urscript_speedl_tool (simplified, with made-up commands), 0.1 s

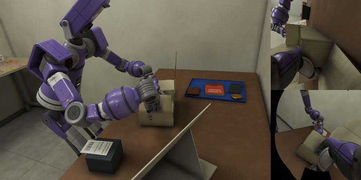R 20 502 780, 2 99 12, 21 -12 97, 45, tips 15 17 124, 21 78 126, 4 77 125, -12 81 122. L 116 588 1060, 68 72 -14, 21 -1 98, 0, tips 15 -38 124, 21 -50 125, 4 -51 125, -12 -49 121. Base. Camera 611, -5 43 90, 99 11 0

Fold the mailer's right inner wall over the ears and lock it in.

right: speedl(in_tool([0.001, 0.073, 0.003, -0.21, 0.00, -0.05]), a=5)
right: rq_move(115)
right: set_thumb([0.000, 0.000, 0.000])
right: set_index([0.000, 0.000, 0.000])
right: set_middle([0.010, 0.009, 0.006])
right: set_ring([0.000, 0.000, 0.000])
left: speedl(in_tool([-0.009, -0.004, -0.013, 0.07, -0.11, 0.04]), a=5)
left: rq_move(254)
left: set_thumb([0.000, 0.000, 0.000])
left: set_index([0.000, 0.000, 0.000])
left: set_middle([0.000, 0.000, 0.000])
left: set_ring([0.000, 0.000, 0.000])
set_base([0.000, 0.000, 0.00])
